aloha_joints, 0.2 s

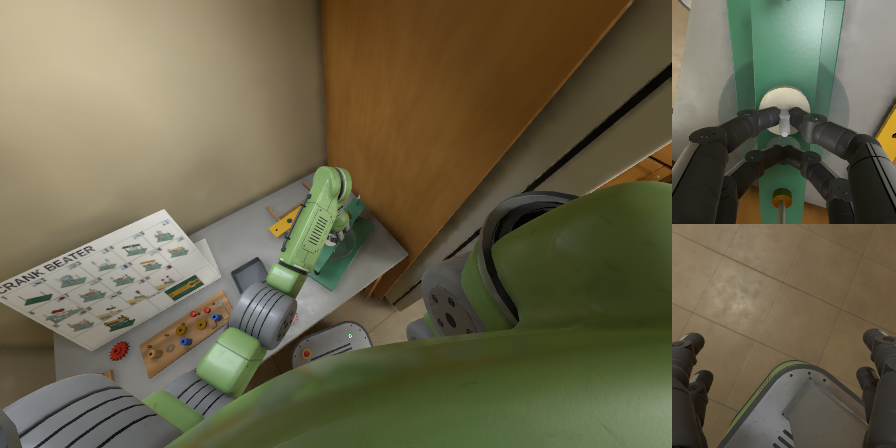R joints 0 -13 -13 19 134 26 83, -171 -260 566, -40 -25 -88, -64 76 8, 126, tips 18 -74 147, 18 74 147, -18 74 147, -18 -74 147. L joints -44 0 64 43 131 134 32, 418 -132 1002, 1 0 -100, 80 60 0, 2, tips 19 9 146, 18 -9 146, -18 -6 145, -18 5 145. Torso joints 831. Base. Head -20 60. Camera 94 -24 1661, 47 -17 -87, -34 -94 0
[-0.773, -0.006, 1.109, 0.746, 2.278, 2.332, 0.556, 0.02, 0.019, 0.009, 0.146, 0.018, -0.009, 0.146, -0.018, -0.006, 0.145, -0.018, 0.005, 0.145, 0.000, -0.231, -0.224, 0.339, 2.330, 0.461, 1.441, 1.00, 0.018, -0.074, 0.147, 0.018, 0.074, 0.147, -0.018, 0.074, 0.147, -0.018, -0.074, 0.147, 0.831, 0.000, 0.000, 0.000, -0.348, 1.048]

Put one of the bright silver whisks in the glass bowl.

[-0.774, -0.006, 1.099, 0.752, 2.286, 2.320, 0.565, 0.00, 0.019, -0.005, 0.139, 0.018, 0.012, 0.135, -0.018, 0.015, 0.134, -0.018, -0.015, 0.134, 0.000, -0.231, -0.223, 0.338, 2.330, 0.461, 1.441, 1.00, 0.018, -0.074, 0.147, 0.018, 0.074, 0.147, -0.018, 0.074, 0.147, -0.018, -0.074, 0.147, 0.831, 0.000, 0.000, 0.000, -0.348, 1.048]
